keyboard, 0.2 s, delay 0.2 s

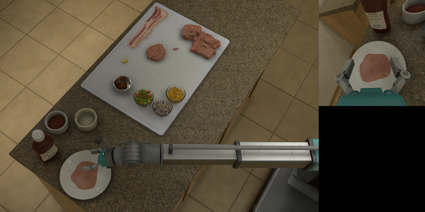R -207 1340 486, -87 49 5, 23 32 92, 70. Camera 1443, 4 88 48, 100 -5 0

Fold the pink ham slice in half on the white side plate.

> a2 r1 s8 i6 q2 l1
